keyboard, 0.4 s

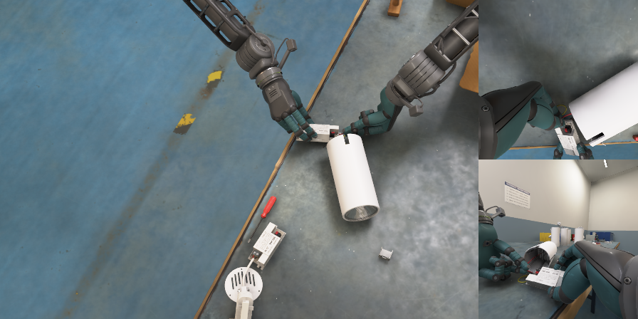R 64 1325 820, 59 69 -41, -6 -47 -88, 34, tips 16 23 124, 23 72 125, 7 71 125, -10 43 56. L 154 1323 808, -92 36 -15, -35 -93 -8, 0, tips 15 -41 125, 17 -52 126, 6 -44 67, -10 -42 59. Base. Camera 1352, -7 87 49, 100 8 0

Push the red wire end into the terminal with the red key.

R> x15 thumb -1 1 -1 L> a3 w1
